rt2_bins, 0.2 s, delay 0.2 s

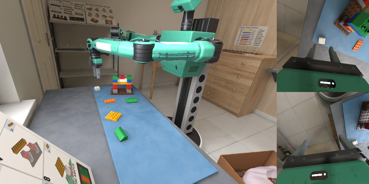R 464 -320 192, 0 -1 -100, 18 98 -1, 110. L 651 -131 115, -1 1 -100, -20 98 1, 44. Base. Camera 777 787 401, -40 -82 -40, -91 42 6

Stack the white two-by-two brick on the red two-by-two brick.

0 128 128 128 128 128 128 0 128 128 121 128 128 128 152 128 128 128
